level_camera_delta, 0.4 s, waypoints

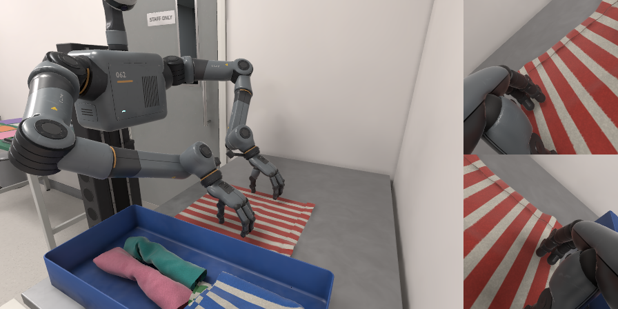R 8 429 635, 3 100 -1, 87 -3 -49, 71, tips 16 3 123, 28 91 125, 6 91 124, -17 91 121. L 119 429 830, 2 100 -1, -87 2 49, 71, tips 17 -3 124, 28 -90 125, 6 -91 125, -17 -91 121. Base. Camera 1260, 0 32 95, 100 0 0

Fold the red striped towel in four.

R498516502500500500501t500500500i500500500m500499500r500500500 L497514501500500500501t500500500i500500500m500500500r500500500 B500500500
